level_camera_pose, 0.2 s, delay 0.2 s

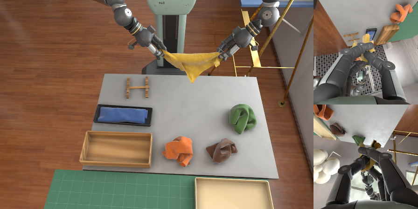R -6 769 771, 66 72 -21, 4 25 97, 0, tips 0 1 143, 23 -7 143, 0 14 150, -23 -8 143. L 265 767 752, -67 72 -17, -5 -27 -96, 0, tips 0 4 144, 23 8 143, 0 -13 149, -23 4 143. Base. Camera 1870, -3 84 54, 100 4 0
R499692443566572479504525597000t500500500i500500500m500500500r500500500 L566692438433572483495473404000t500500500i500500500m500500500r500500500 B500500500

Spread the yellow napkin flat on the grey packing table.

R499692443565573478504525597000t500511493m500481493r500499499 Lt500486492m500516494
